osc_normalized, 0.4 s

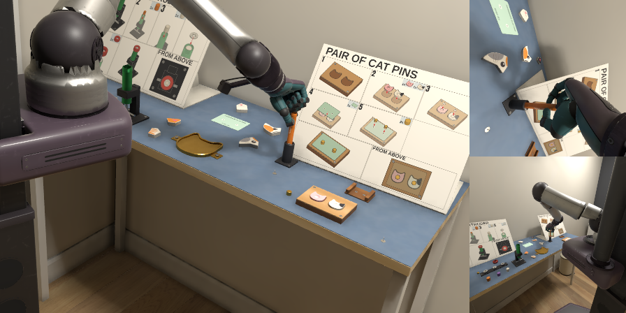R 620 -37 109, 35 -43 -83, 80 60 3, 3, tips 18 34 106, 19 57 108, 6 45 63, -10 43 56, -22 42 51. Base. Camera -332 -904 675, 59 66 -47, 78 -61 11

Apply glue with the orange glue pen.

[0.000, 0.000, -0.063, 0.000, 0.000, 0.000, 1.00, 0.000, 0.000, 0.000, 0.000, 0.000, 0.000, 0.000, 0.000, 0.000, 0.000, 0.000, 0.000, 0.000, 0.000, 0.000, 0.000, 0.000, 0.000]
